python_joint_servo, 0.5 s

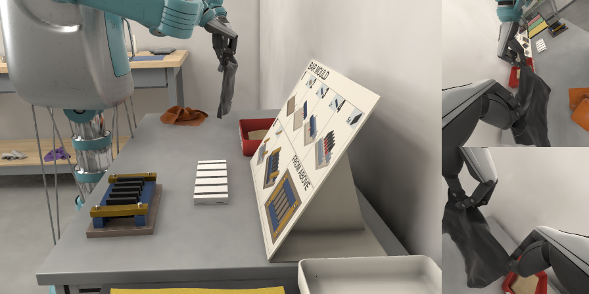R joints 75 6 -80 102 34 -96 80, 454 59 223, 0 0 -100, 99 11 0, 0, tips 15 37 125, 17 49 125, 6 45 62. L joints 45 53 -35 111 79 -75 -18, 454 223 226, 0 0 -100, -52 86 0, 0, tips 13 -48 120, 22 -47 123, 4 -54 125. Torso joints 372. Base. Camera 429 -1217 383, 0 94 -34, 100 -1 -3
right.servo_j([1.303, 0.103, -1.400, 1.775, 0.602, -1.681, 1.399])
right.gripper.move(0.000)
right.move_thumb(0.015, 0.037, 0.125)
right.move_index(0.017, 0.049, 0.125)
right.move_middle(0.006, 0.045, 0.062)
left.servo_j([0.784, 0.923, -0.609, 1.937, 1.373, -1.301, -0.321])
left.gripper.move(0.000)
left.move_thumb(0.013, -0.048, 0.120)
left.move_index(0.022, -0.047, 0.123)
left.move_middle(0.004, -0.054, 0.125)
torso.move(0.372)
base.move(0.000, 0.000, 0.000)

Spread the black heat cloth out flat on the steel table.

right.servo_j([1.374, 0.204, -1.330, 1.927, 0.720, -1.721, 1.327])
right.move_thumb(0.019, 0.071, 0.108)
right.move_index(0.023, 0.018, 0.106)
left.servo_j([0.885, 0.886, -0.613, 2.049, 1.334, -1.397, -0.094])
left.move_thumb(0.019, -0.067, 0.110)
left.move_index(0.019, -0.034, 0.115)
left.move_middle(0.005, -0.043, 0.120)
torso.move(0.371)
